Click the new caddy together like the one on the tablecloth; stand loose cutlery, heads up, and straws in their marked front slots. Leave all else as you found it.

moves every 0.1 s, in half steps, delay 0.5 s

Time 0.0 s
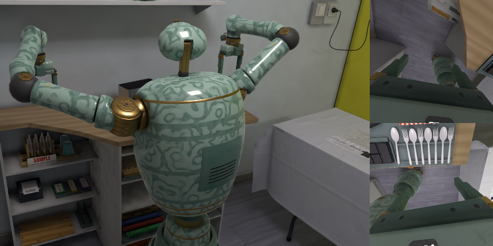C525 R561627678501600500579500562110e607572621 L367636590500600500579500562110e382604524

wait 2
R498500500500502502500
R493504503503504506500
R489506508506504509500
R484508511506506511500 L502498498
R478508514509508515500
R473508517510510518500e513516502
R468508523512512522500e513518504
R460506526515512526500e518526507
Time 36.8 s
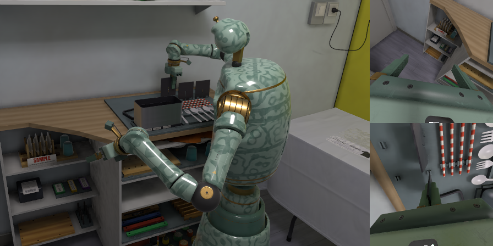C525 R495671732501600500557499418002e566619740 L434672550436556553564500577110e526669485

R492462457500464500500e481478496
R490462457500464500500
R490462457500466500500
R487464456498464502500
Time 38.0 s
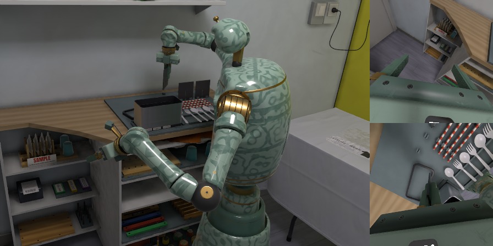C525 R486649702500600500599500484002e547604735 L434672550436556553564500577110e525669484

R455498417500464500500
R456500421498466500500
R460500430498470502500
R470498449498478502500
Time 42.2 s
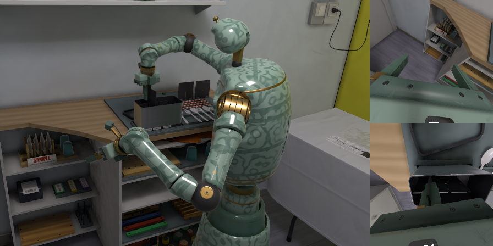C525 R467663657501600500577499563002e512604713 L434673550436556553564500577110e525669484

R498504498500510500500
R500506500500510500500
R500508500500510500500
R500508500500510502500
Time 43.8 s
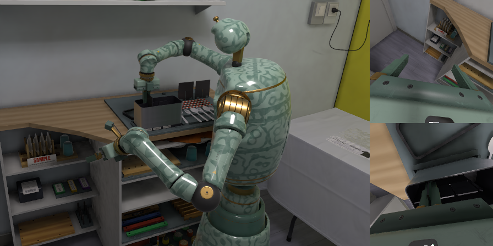C525 R466670657501600500589499546002e510608713 L434673550436556553564500577110e525669484

R500520500
R500516500
R500508500
hold
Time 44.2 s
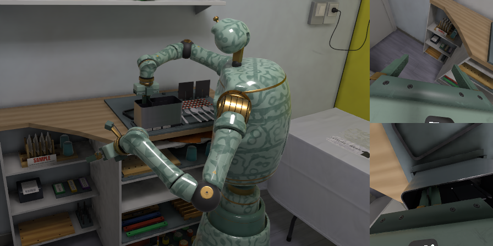C525 R466676657501600500589499546002e510612713 L434672550436556553564500577110e525669484

hold
R500500500
hold
hold
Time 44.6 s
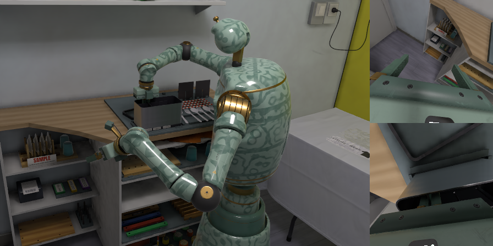C525 R466680657501600500589499546002e509614713 L434672550436556553564500577110e525669484

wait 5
R500500500500500500513
hold
hold
R502498500
R502494500
R500478500
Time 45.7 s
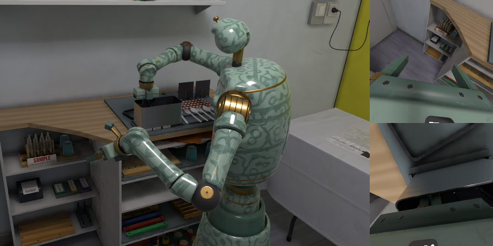C525 R466680657502600500589499546016e509614713 L434672550436556553564500577110e525669484

R500458500
R502432500
R504414499
R505416505500502500500
R510432510500506500500
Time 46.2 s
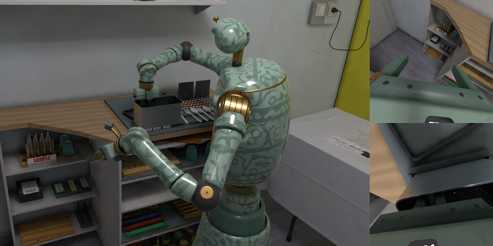C525 R466679657502600500589499546015e509613713 L434673550436556553564500577110e525669484

R521460522500514500500
R531482535500522500531
R542496549500528500500
R548502558500534500500
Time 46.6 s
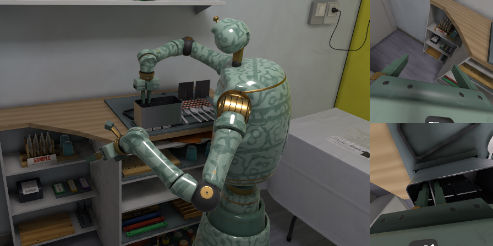C525 R466663657501600500589499546015e512604713 L434672550436556553564500577110e525669484

R553504561500538500500
R553506563500538500500
R553506563500536500500
R553504563500536498500
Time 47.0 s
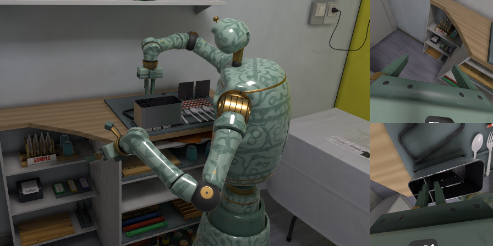C525 R471656663501600500594499535042e519602720 L434673550436556553564500577110e526669484

R553504561500538498500
R553504561502538500500
R553504563502536500500
R553504563500536500500
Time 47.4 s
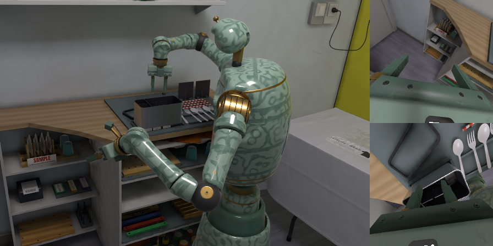C525 R482657677500600499600500507046e534606731 L434672550436556553564500577110e526669484

R553504563500538498500
R553504563502538498500
R553504561502536500500
R553506561500536500500
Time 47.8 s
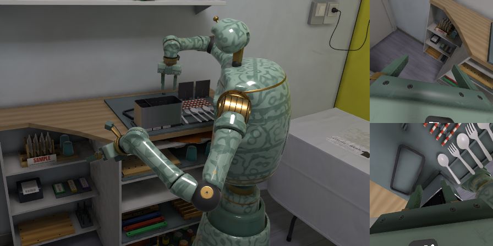C525 R493658690500600500598500479046e551611738 L434672550436556553564500577110e526669484

R553504563500538500500
R551504563502538500500
R551504563502536500500
R551504563502536498500
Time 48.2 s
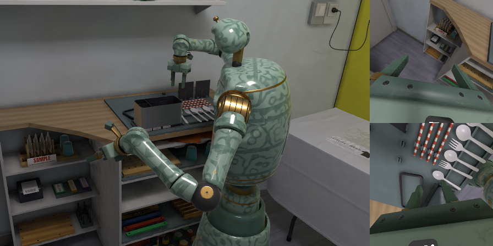C525 R505659704500600500588500452046e569618740 L434672550436556553564500577110e526669484

R551504562502536498500
R545504554500532500500
R535502542500524500500
R522500528502514500500
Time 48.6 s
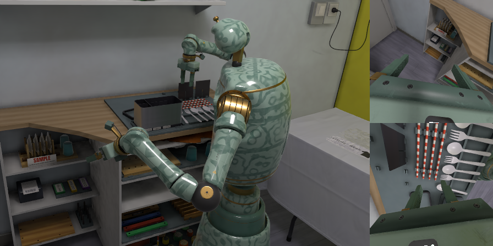C525 R516660718499600500570500429046e585626739 L434672550436556553564500577110e526669484

R509500513502506500500e510494498
Re502492502
hold
hold
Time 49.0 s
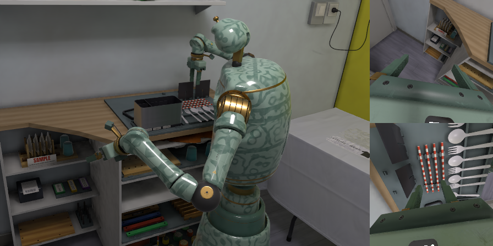C525 R526661729499600499552500415046e595629736 L434672550436556553564500577110e525669484

hold
hold
hold
R494500513500500498500
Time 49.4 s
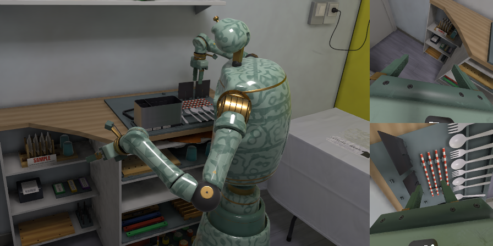C525 R528661733499600500546501411046e598628734 L434672550436556553564500577110e526669484

R486500531
R477500549
R471502559498500500500
R474514554
R479526541500500498500
R486542525
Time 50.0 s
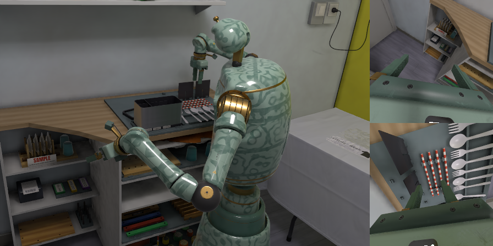C525 R528661735500600500546500411046e596627735 L434672550436556553564500577110e526669484

R494558511
R499566504e507516497 Le498500500
R500566502
R500552500
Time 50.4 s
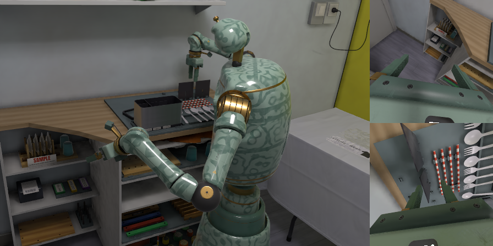C525 R522663746501600498546498411046e590625737 L434672550436556553564500577110e526669484

R502536498
R502518498
R500504500
hold
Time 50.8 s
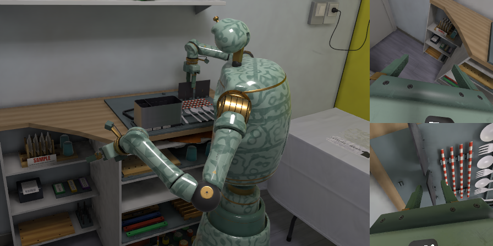C525 R520676749502600499546498411046e591627737 L434673550436556553564500577110e525669484

R500498500500500502460
R500498500500500502460
R502500500500500500471
hold
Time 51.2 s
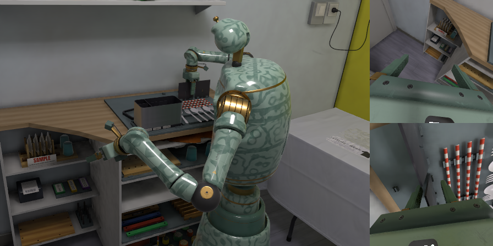C525 R520683748502600499546498411046e591628737 L434672550436556553564500577110e525669484

R500496500
R500482500
R500466498
R497454493500494500500
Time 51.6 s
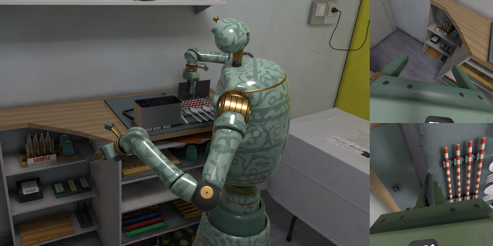C525 R520683748501600499546499411003e591628737 L434672550436556553564500577110e525669484

R491452483500488500500
R483460473500480500500
R476468462500472500500
R471468457500468500500
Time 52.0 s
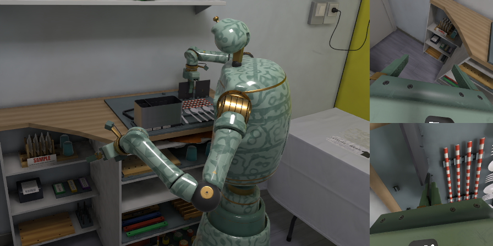C525 R520681749501600499546498411002e591627737 L434672550436556553564500577110e525669484

R469466453500466500500
R468466451500464500500
R468468451500464500500
R468468451500464502500
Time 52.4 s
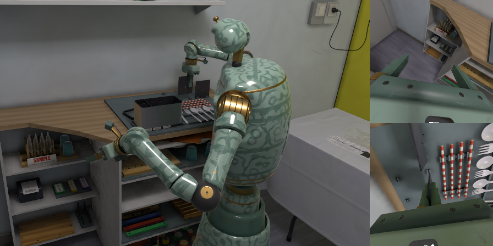C525 R517671744501600499556499417002e588625738 L434672550436556553564500577110e525669484

R468466451500464502500
R468466451500464500500
R468466451500464500500
R469468453500464500500
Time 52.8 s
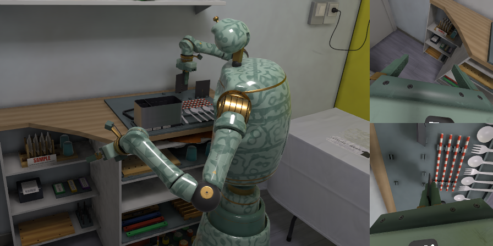C525 R510664734501600500576499435002e580622740 L434672550436556553564500577110e525669484

R468466451500464500500e453474497 Le502500500
R467468447500466500500
R467472443500466502500
R465480433498464500500
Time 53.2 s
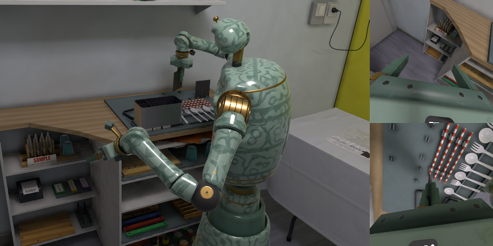C525 R503657723501600500591499459002e569619740 L434672550436556553564500577110e525669484

R461484426498464500500
R459490416500464500500
R460494408500466500500
R459498404498466502500
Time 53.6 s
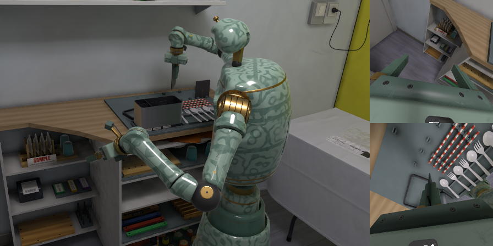C525 R497651713501600501598499482002e561615740 L434672550436556553564500577110e526669484

R459498404498466502500
R462500410498468500500
R466500417498470500500
R474500438500478500500
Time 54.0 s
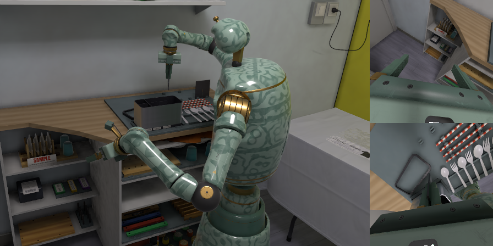C525 R487647694501600501599499512002e541609734 L434672550436556553564500577110e525669484

R482498461500486502500
R492498481
R499498494498498500500
hold
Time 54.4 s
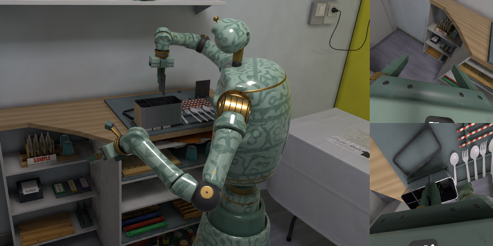C525 R479647674501600501593499537002e524606725 L433673550436556553564500577110e525669484

R502500502
hold
hold
hold
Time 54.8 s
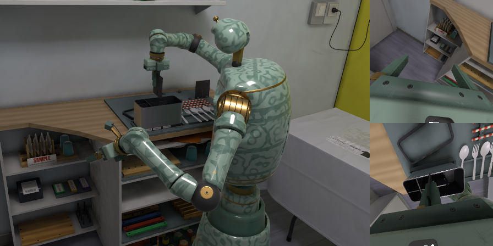C525 R475647666500600501589500545002e520605721 L434672550436556553564500577110e525669484

R506504489
R510510480500498500500
R509520482
R504528491
R502532498
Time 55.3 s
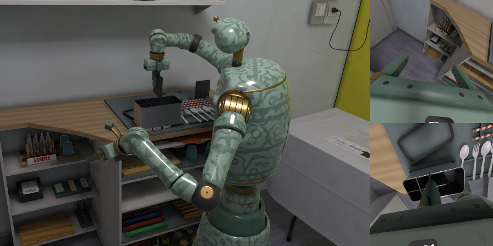C525 R475647666500600500589500546002e520605722 L434672550436556553564500577110e526669484

R502532500
R502534500
R502536502
R500536502
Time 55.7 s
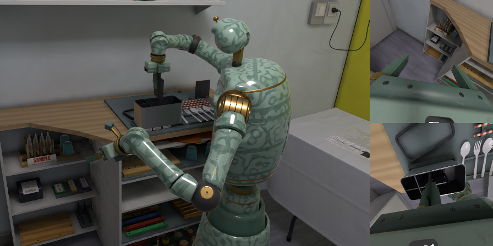C525 R477651663500600500589500546002e519608721 L434673550436556553564500577110e526669484

R500538500
R500538500
R500536500
R500532500
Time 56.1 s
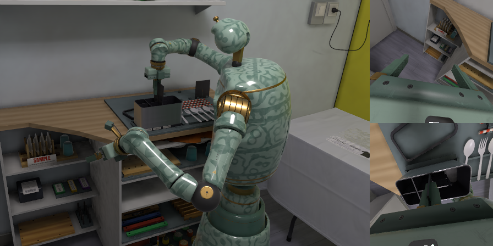C525 R477659663500600500589500546002e519612722 L434672550436556553564500577110e526669484

R500530500
R500528500
R498526500
R500524500
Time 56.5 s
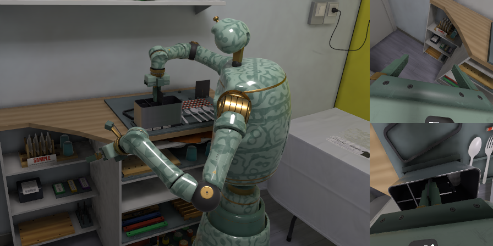C525 R477666663500600500589500546002e518616722 L434673550436556553564500577110e526669484

R500522500
R500520500
R500518500
R500516500502500500500
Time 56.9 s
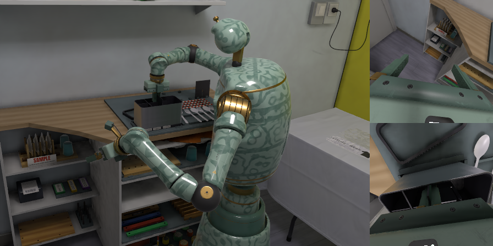C525 R477674663500600500589500546002e518620722 L434672550436556553564500577110e526669484

hold
hold
R500500500500500500500
hold
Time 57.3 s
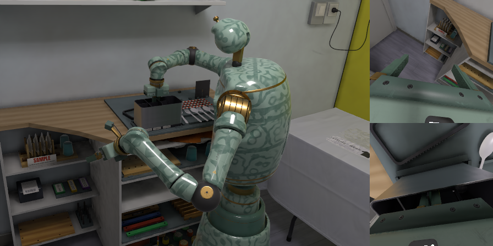C525 R477678663501600500589499546002e518623722 L434672550436556553564500577110e525669484

hold
hold
R500500500500500500500
hold
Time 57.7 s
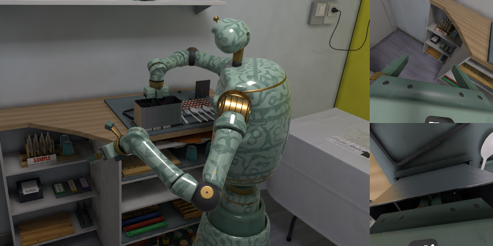C525 R477680663502600500589499546002e518623722 L434672550436556553564500577110e525669484

hold
hold
R500500500500500500513
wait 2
R502486500500500502500
R502468500
R502444500500500502500
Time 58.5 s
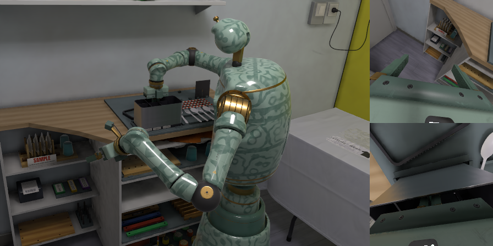C525 R477680663502600500589498546016e518623722 L434672550436556553564500577110e526669484

R502420500
R503412504
R507422507500504500500
R518446517500510500500
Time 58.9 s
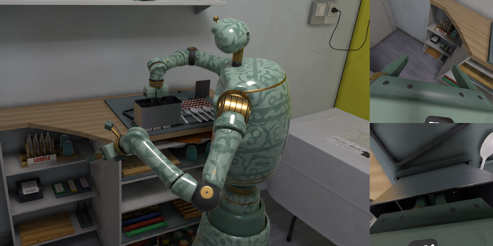C525 R477677663501600500589499547015e518621722 L434672550436556553564500577110e526669484

R530472529500516500531
R543490545500524498500
R554500559500532498500
R562504567500536500500
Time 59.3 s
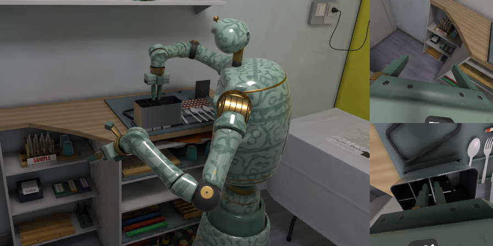C525 R477659664500600500589500545015e519612722 L434672550436556553564500577110e526669484

R566506569502538500500
R564504567502538500500
R564504567500538500500
R564504569500538498500
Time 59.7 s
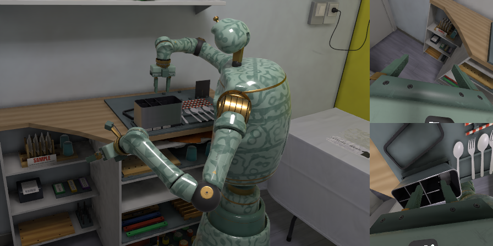C525 R486656673500600500596500529046e530611730 L433673550436556553564500577110e526669484

R564504569500536498500
R564506567500536500500
R564506569502538500500
R562504569502538500500
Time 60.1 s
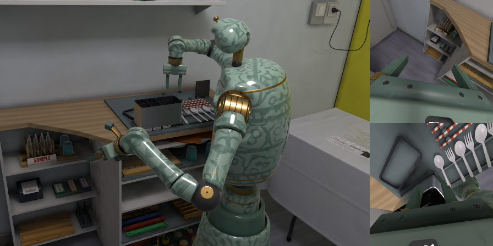C525 R500657688500600500600500500046e551615738 L434673550436556553564500577110e526669484

R562504569500538498500
R564506569500538498500
R564506569502538500500
R564504569502536500500e584520470
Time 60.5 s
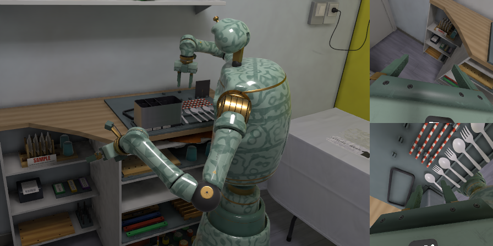C525 R514658703500600500596500472046e574620740 L434672550436556553564500577110e526669484

R565504571502536500500
R563506571502538498500
R565504571502538498500
R562504567500536500500e554504465
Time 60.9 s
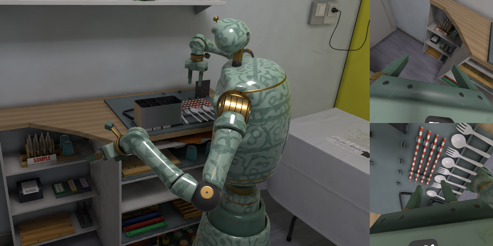C525 R528659718500600499584500446046e595624736 L434672550436556553564500577110e526669484

R559504564500536500500e543504469
R549504554502530500500e526506479
R534502538502520500500e516500487
R519502523502510500500
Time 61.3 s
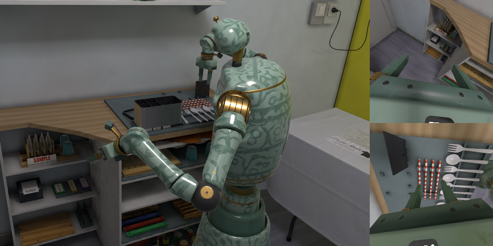C525 R541660733500600500566500425046e611626728 L434672550436556553564500577110e525669484

hold
hold
hold
hold
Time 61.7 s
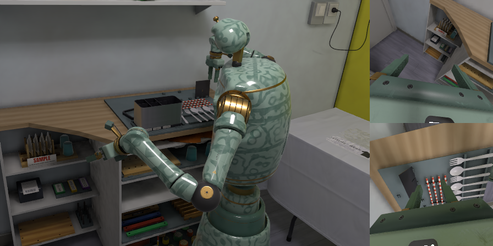C525 R552661744500600500548500412046e618627723 L434672550436556553564500577110e526669484

hold
hold
hold
R500498502
R494500513
